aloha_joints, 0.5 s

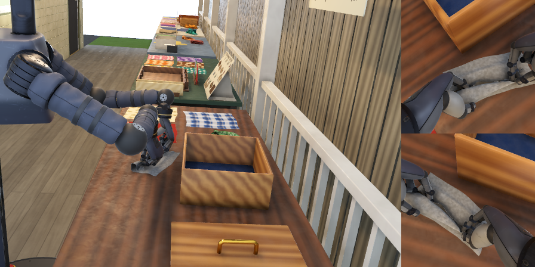R joints 59 22 -83 96 57 -77 108, 459 28 29, -39 48 -79, 73 -36 -58, 0, tips 16 38 124, 23 51 126, 6 50 124, -10 42 59, -22 41 53. L joints 44 22 -40 75 53 -97 14, 523 147 29, -62 1 -78, -73 36 58, 18, tips 15 -29 124, 25 -60 126, 6 -64 125, -10 -43 56, -22 -42 51. Torso joints 695. Base. Camera 152 -1453 686, 32 89 -33, 95 -31 8
[0.766, 0.378, -0.699, 1.307, 0.931, -1.690, 0.239, 0.18, 0.015, -0.029, 0.124, 0.025, -0.060, 0.126, 0.006, -0.064, 0.125, -0.010, -0.043, 0.056, -0.022, -0.042, 0.051, 1.036, 0.383, -1.441, 1.678, 0.998, -1.348, 1.891, 0.00, 0.016, 0.038, 0.124, 0.023, 0.051, 0.126, 0.006, 0.050, 0.124, -0.010, 0.042, 0.059, -0.022, 0.041, 0.053, 0.695, 0.000, 0.000, 0.000]

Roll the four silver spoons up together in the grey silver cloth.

[0.937, 0.225, -0.779, 0.929, 0.935, -1.853, 0.190, 0.03, 0.017, -0.045, 0.120, 0.023, -0.049, 0.123, 0.006, -0.059, 0.123, -0.010, -0.044, 0.056, -0.021, -0.041, 0.051, 1.009, 0.376, -1.334, 1.489, 1.306, -1.349, 1.669, 0.00, 0.017, 0.052, 0.119, 0.022, 0.043, 0.123, 0.005, 0.044, 0.121, -0.011, 0.043, 0.057, -0.022, 0.041, 0.051, 0.695, 0.000, 0.000, 0.000]
